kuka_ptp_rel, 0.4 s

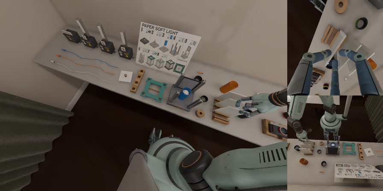R joints 34 17 114 6 42 -39, 350 -240 169, 0 0 -100, 100 1 0, 24, tips 0 -20 147, 17 10 147, -18 10 146. Torso joints 278. Base. Camera 24 231 702, 34 13 -93, 37 -93 0

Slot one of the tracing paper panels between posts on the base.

PTP_REL {A1 -0.31, A2 1.38, A3 0.69, A4 -0.34, A5 -2.17, A6 0.44}
GRIP(13.6)
SET_thumb({thumb_x 0.0, thumb_y 4.0, thumb_z 0.5})
SET_index({index_x -3.0, index_y -1.8, index_z 0.6})
SET_middle({middle_x 2.9, middle_y -1.4, middle_z 0.4})
